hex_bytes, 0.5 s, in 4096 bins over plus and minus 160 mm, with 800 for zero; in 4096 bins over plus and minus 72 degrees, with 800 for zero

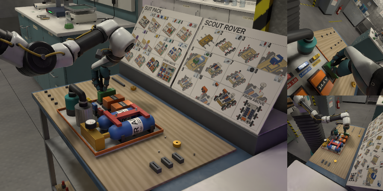R -165 469 1106, 1 100 -1, -80 1 60, 9, tips 14 32 124, 24 57 126, 6 55 126, -10 40 66, -22 39 59. Base. Camera 535, 0 42 91, 100 0 0

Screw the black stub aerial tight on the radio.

80E7FB7FF7FE80EDB7FFF80F8BE7C27EA7847DB7F57C77CC8018047DE80B80D7D4800800800
